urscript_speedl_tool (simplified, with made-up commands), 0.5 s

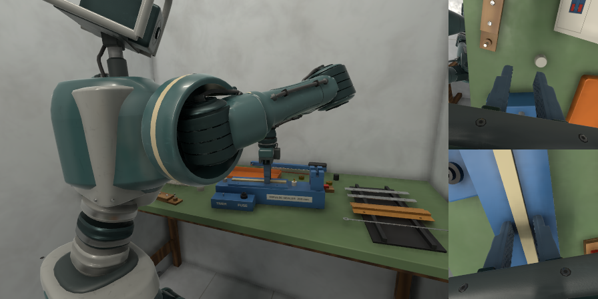R 142 304 789, 0 100 -1, 28 1 96, 26. L -183 203 893, -1 100 0, 52 0 86, 28. Base. Camera 391, -1 23 97, 100 6 0

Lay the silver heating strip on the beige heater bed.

right: speedl(in_tool([-0.054, -0.020, -0.063, 0.00, 0.00, 0.01]), a=5)
right: rq_move(194)
left: speedl(in_tool([0.000, 0.000, 0.000, 0.00, 0.00, 0.00]), a=5)
left: rq_move(191)
set_base([0.000, 0.000, 0.000])
